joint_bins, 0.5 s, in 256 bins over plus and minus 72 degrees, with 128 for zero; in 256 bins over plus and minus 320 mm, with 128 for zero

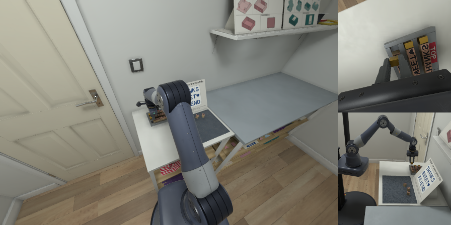R joints -17 52 64 0 60 -84, 611 169 82, 7 2 -100, 98 19 7, 21. Torso joints 475. Base. Camera 22 142 702, 70 -11 -70, -16 -99 0

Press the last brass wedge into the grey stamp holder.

126 130 126 128 127 127 0 128 128 128 128
